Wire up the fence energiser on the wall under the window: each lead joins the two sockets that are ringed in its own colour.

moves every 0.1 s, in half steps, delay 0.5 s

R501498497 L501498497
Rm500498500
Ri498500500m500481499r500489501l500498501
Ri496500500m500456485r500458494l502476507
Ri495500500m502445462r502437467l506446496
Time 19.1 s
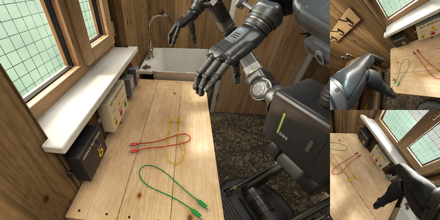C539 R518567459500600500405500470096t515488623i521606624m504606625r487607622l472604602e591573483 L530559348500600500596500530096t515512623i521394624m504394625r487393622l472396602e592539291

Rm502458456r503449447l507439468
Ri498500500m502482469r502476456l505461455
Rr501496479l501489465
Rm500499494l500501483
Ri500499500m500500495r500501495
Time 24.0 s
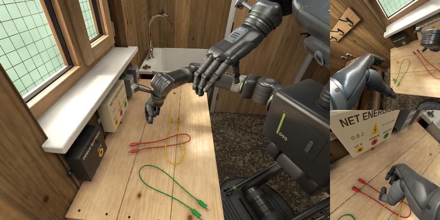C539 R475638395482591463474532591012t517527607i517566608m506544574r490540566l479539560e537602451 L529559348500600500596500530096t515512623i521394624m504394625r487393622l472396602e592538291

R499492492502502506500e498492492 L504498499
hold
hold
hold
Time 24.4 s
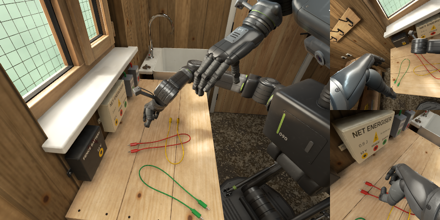C539 R472635390467590471479522595012t517527607i517566608m506544574r490540566l479539560e534596445 L529559348500600500595500530096t515512623i521394624m504394625r487393622l472396602e592539291

hold
R502496499
hold
hold
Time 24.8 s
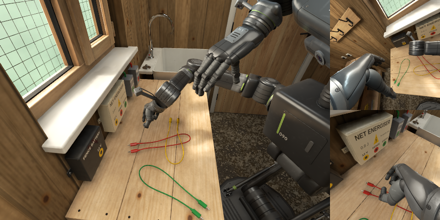C539 R472634389464589473479521596012t517527607i517566608m506544574r490540566l479539560e533595444 L529559348500600500596500530096t515512623i521394624m504394625r487393622l472396602e592538291

R504492499
hold
R504494499
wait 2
R489516499
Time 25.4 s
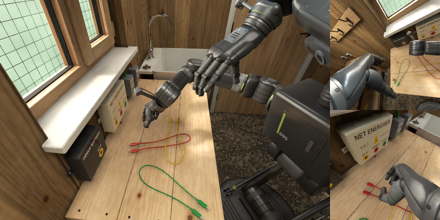C539 R472634389464589472479521596012t517527607i517566608m506544574r490540566l479539560e533595444 L529559348500600500595500530096t515512623i521394624m504394625r487393622l472396602e592538291

R476538497
R463562495502502499500
R460572494
R466574492
R474570491e492528482
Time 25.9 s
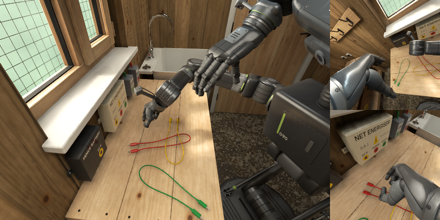C539 R471634389464589472479521595012t517527607i517566608m506544574r490540566l479539560e533595444 L529559348500600500595500530096t515512623i521394624m504394625r487393622l472396602e592538291

R483560493e493522485
R489548493
R496530495
hold
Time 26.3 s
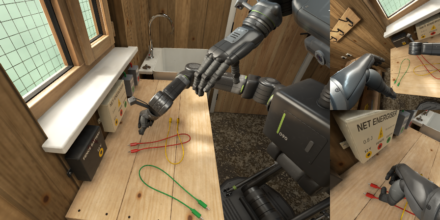C539 R464647389465590474480521596012t517527607i517566608m506544574r490540566l479539560e531601440 L529560348500600500595500530096t515512623i521394624m504394625r487393622l472396602e592539291

hold
hold
R494510496
R485522492
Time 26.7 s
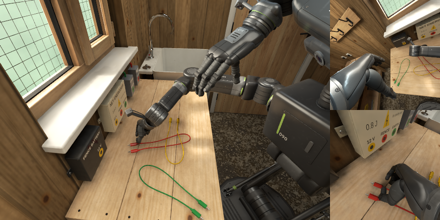C539 R461658387464590474480520596012t517527607i517566608m506544574r490540566l479539560e530605438 L529559348500600500595500530096t515512623i521394624m504394625r487393622l472396602e592539291

R484530490
R487526492499498503500
R493518492
R496514493
R498508494500500500500
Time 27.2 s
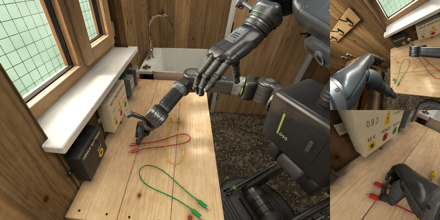C539 R460659387464590473480521596012t517527607i517566608m506544574r490540566l479539560e530606436 L530559348500600500596500530096t515512623i521394624m504394625r487393622l472396602e592539291

R499506496
hold
hold
hold
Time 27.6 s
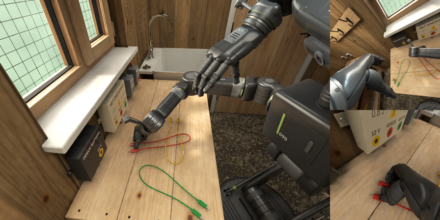C539 R458664385464589473479521596012t517527607i517566608m506544574r490540566l479539560e529609435 L529559348500600500595500530096t515512623i521394624m504394625r487393622l472396602e592539291

Ri499501502
hold
Rt500505500i500496501
Rt501505500
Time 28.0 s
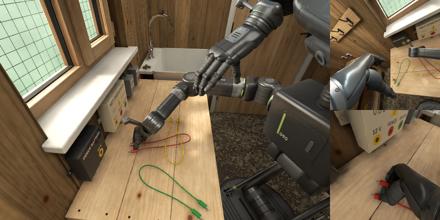C539 R457665385464589473479521596012t517527607i518566607m506544574r490540566l479539560e529609434 L530559348500600500596500530096t515512623i521394624m504394625r487393622l472396602e592539291

Ri501496501
Ri500496501
Rt500502500i500495500
Rt500502500i500495500
Rt500503500i501495500
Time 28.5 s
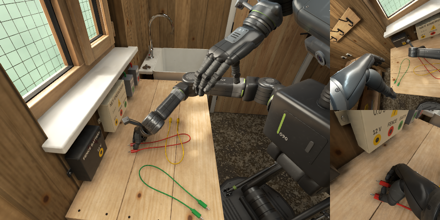C539 R457665385464589473480520596010t517529607i518564607m506544574r490540566l479539560e529609434 L530559348500600500595500530096t515512623i521394624m504394625r487393622l472396602e592539291

Rt500503498i501496498r500500499
Rt502513492i503487492m500500497r500500497l500500498
Rt503522485i505480485l501500497
Rt503525483i503477483m500500497r500500497
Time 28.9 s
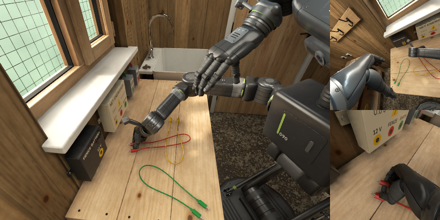C539 R457665385464589473479520596004t518533607i518560608m506543574r490540566l479539560e529609434 L529560348500600500595500530096t515512623i521394624m504394625r487393622l472396602e592539291

Rt503526482i502476481m500500497r500500497l501501497
Rt504526482m500500497r500500497
Rm500500497r500500497l500500498
Rm500500497r500500497l500500498
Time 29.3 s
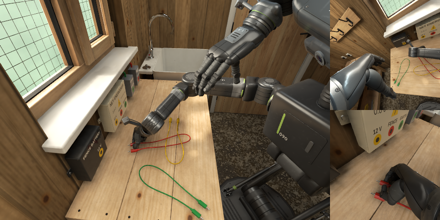C539 R457665385464589473479521596002t518534606i522558608m506544573r490540565l478539559e529609434 L529559348500600500595500530096t515512623i521394624m504394625r487393622l472396602e592539291

R504502501
R508484499m500500497r500501497l500501498
R513462500
R518430498t504524483i505476483m500500497l500501498e504466511
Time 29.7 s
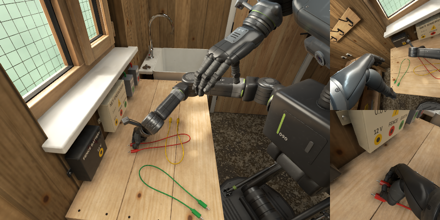C539 R457665385464589473479521596002t518535607i519558608m506544569r490540561l479540555e529609434 L529559348500600500595500530096t515512623i521394624m504394625r487393622l472396602e592539291

R528410497t503520486i504480486m500500497r500501498l500501498e504456513
R541402495t503516490i504483489r500501498e505454515
R544412494t502512493i502487492m500501498l500501498e504464511
R530442497t502515491i503485490r499501499l500501499
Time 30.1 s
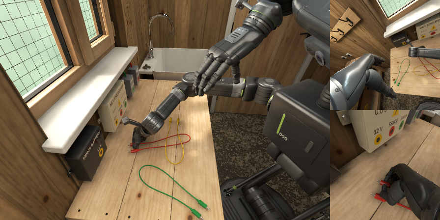C539 R457664385464589473479521596001t517535607i518559608m506544566r490540558l478540553e529608434 L529560348500600500595500530096t515512623i521394624m504394625r487393622l472396602e592539291

R514472498t503517489i504483488m500501500r499502500
Rt502515491i503485490m500501500
Rt501512493i502487492
hold
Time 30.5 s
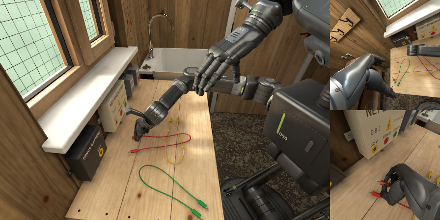C539 R463648384464589473479521596002t517535607i518558608m506544563r490541556l478542551e530600438 L530559348500600500595500530096t515512623i521394624m504394625r487393622l472396602e592539291

Rl501499501
Rt502512493m500500501
R501498497
hold
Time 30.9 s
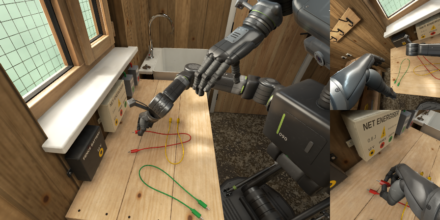C539 R465643384464589473479521596002t518535606i519558608m506545562r490543555l478543550e530599438 L529559348500600500595500530096t515512623i521394624m504394625r487393622l472396602e592539291

hold
hold
R504498499t504512494i498487491 B502498496
B506494485
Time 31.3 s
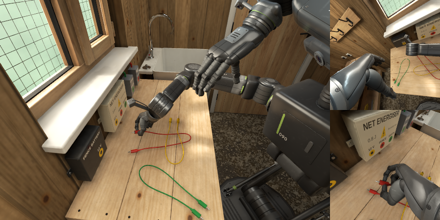C539 R465643384464589473479521596003t517534606i523558609m506545562r490543556l478542551e530599438 L529559348500600500595500530096t515512623i521394624m504394625r487393622l472396602e592539291

B512487468
Ri503488493 B518480452
B522474440
B526470431
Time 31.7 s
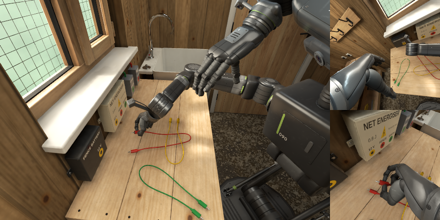C539 R465643384464589473480521596003t517534606i521558609m506545563r490543556l478542551e530599438 L529559348500600500596500529096t515512623i521394624m504394625r487393622l472396602e591539291

Rt502513493i497487491 B527469428
B526469428
B524472433
Ri503489493 B520477444
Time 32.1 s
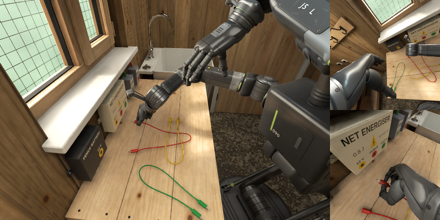C539 R461643410461589478492521597003t519534607i525557608m506545563r490543556l478542551e532599456 L520559366500600500598500517096t515512623i521394624m504394625r487393622l472396602e575539303

B516482458
B509489475
Ri498487491 B504496490
hold
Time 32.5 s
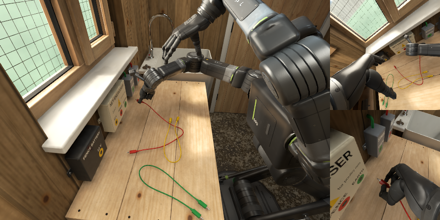C539 R461644455457589486511521597003t520534607i518557608m506545563r490543556l478542551e540599485 L510560400501600500600499497096t515512623i521394624m504394625r487393622l472396602e551539326

hold
hold
hold
hold
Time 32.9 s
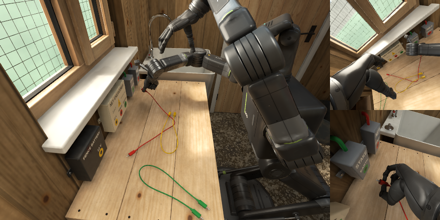C539 R464643474456589489520521596003t519534607i525557608m506545563r490543556l478542551e545599496 L508560415500600500599500489096t515512623i521394624m504394625r487393622l472396602e543539336

hold
hold
L503498495
hold
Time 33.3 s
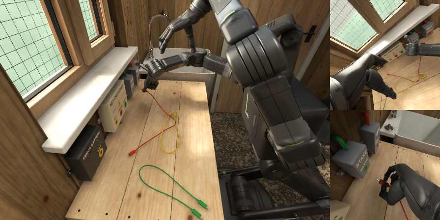C539 R464643473456589489519521596003t519534607i521558608m506545563r490543556l478542551e545599496 L508559414500600500599500489096t515512623i521394624m504394625r487393622l472396602e543539337

R502498499t503513493
hold
hold
R503496516506498498500
